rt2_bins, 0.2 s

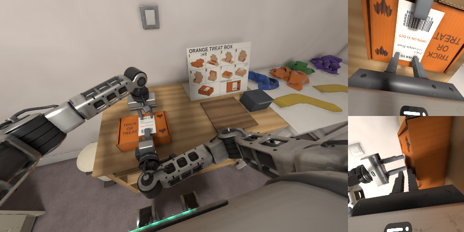R 398 20 92, 98 -4 -21, -21 1 -98, 11. L 496 15 86, 1 0 -100, 5 100 0, 35. Base. Head -15 50. Camera 114 -20 517, 62 -17 -77, -26 -97 0

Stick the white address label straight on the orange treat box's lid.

0 126 128 130 128 128 128 214 128 128 128 128 128 128 174 128 128 128 128 128
